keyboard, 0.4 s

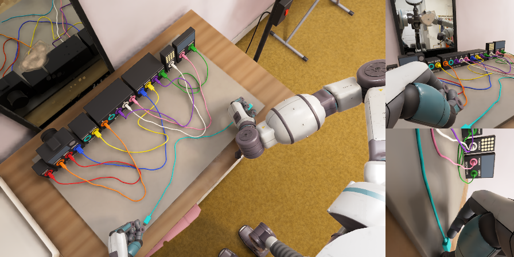R 232 1067 441, 56 64 53, -67 -2 74, 14, tips 20 34 153, 23 82 154, 9 55 93. L -191 1016 -28, 30 82 49, 53 29 -80, 0, tips 47 -78 126, 29 -54 82, 8 -50 80. Base. Camera 1095, 0 95 31, 100 0 0

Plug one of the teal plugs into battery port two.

R> x14 thumb 0 12 -2 index 1 -11 -2 middle 0 0 -7
